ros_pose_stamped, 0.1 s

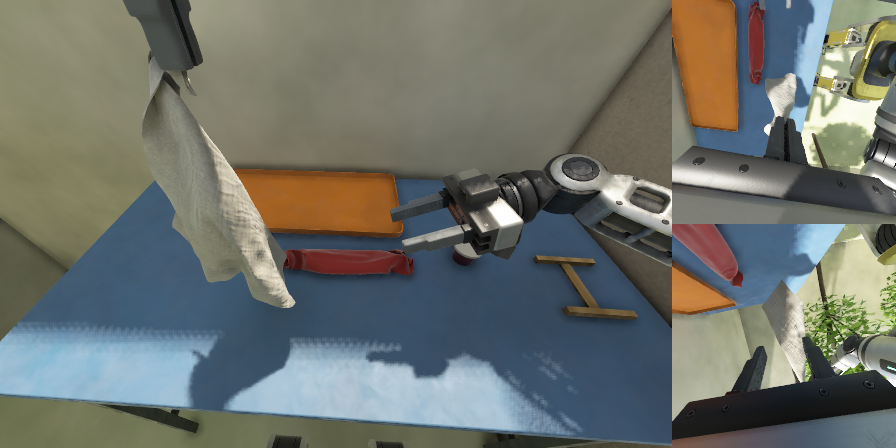R 368 -82 206, -15 95 -28, -99 -15 0, 50. L 322 121 423, 0 -1 -100, -99 10 0, 3. Base. Camera 121 4 460, 70 3 -71, 4 -100 0
right_pose: {position: {x: 0.3680, y: -0.0818, z: 0.2062}, orientation: {x: -0.608, y: 0.522, z: 0.454, w: 0.389}}
right_gripper: {position: 0.0502}
left_pose: {position: {x: 0.3220, y: 0.1211, z: 0.4231}, orientation: {x: 0.669, y: -0.743, z: 0.003, w: 0.001}}
left_gripper: {position: 0.0030}
base: {forward: 0.0000, left: 0.0000, turn_left: 0.000}

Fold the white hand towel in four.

right_pose: {position: {x: 0.3661, y: -0.0800, z: 0.2079}, orientation: {x: -0.605, y: 0.514, z: 0.463, w: 0.395}}
left_pose: {position: {x: 0.3220, y: 0.1210, z: 0.4401}, orientation: {x: 0.669, y: -0.743, z: 0.002, w: 0.000}}
left_gripper: {position: 0.0052}
base: {forward: -0.0001, left: 0.0000, turn_left: 0.000}
